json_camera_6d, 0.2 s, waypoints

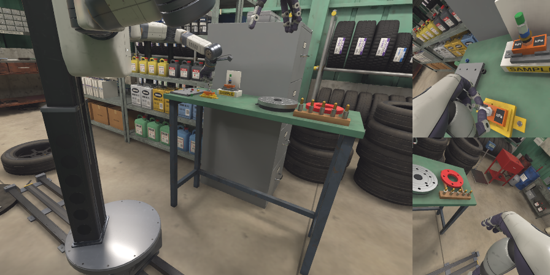R 186 -319 598, -5 93 38, 97 -4 23, 96, tips 15 -12 123, 21 106 124, 4 106 125, -13 107 122, -28 104 102. L 17 -301 1244, -6 92 38, 21 38 -90, 0, tips 18 -36 106, 19 -56 108, 6 -43 64, -9 -41 57, -21 -40 52. Base. Camera 1129, 5 -93 -38
{"right": {"position": [0.186, -0.319, 0.598], "rotation": [-0.222, -0.378, 0.899, 0.974, -0.036, 0.225], "gripper": 0.096, "thumb": [0.015, -0.012, 0.123], "index": [0.021, 0.106, 0.124], "middle": [0.004, 0.106, 0.125], "ring": [-0.013, 0.107, 0.122], "little": [-0.028, 0.104, 0.102]}, "left": {"position": [0.017, -0.301, 1.244], "rotation": [0.976, -0.027, 0.218, 0.212, 0.381, -0.900], "gripper": 0.000, "thumb": [0.018, -0.036, 0.106], "index": [0.019, -0.056, 0.108], "middle": [0.006, -0.043, 0.064], "ring": [-0.009, -0.041, 0.057], "little": [-0.021, -0.040, 0.052]}, "base": [0.000, 0.000, 0.000]}

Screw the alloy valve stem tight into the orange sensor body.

{"right": {"position": [0.186, -0.319, 0.599], "rotation": [-0.222, -0.378, 0.899, 0.974, -0.036, 0.226], "gripper": 0.096, "thumb": [0.015, -0.012, 0.123], "index": [0.021, 0.106, 0.124], "middle": [0.004, 0.106, 0.125], "ring": [-0.013, 0.107, 0.122], "little": [-0.028, 0.104, 0.102]}, "left": {"position": [0.018, -0.301, 1.247], "rotation": [0.953, 0.164, -0.254, -0.296, 0.348, -0.889], "gripper": 0.000, "thumb": [0.019, -0.041, 0.103], "index": [0.020, -0.050, 0.105], "middle": [0.006, -0.044, 0.063], "ring": [-0.010, -0.041, 0.057], "little": [-0.021, -0.041, 0.051]}, "base": [0.000, 0.000, 0.000]}
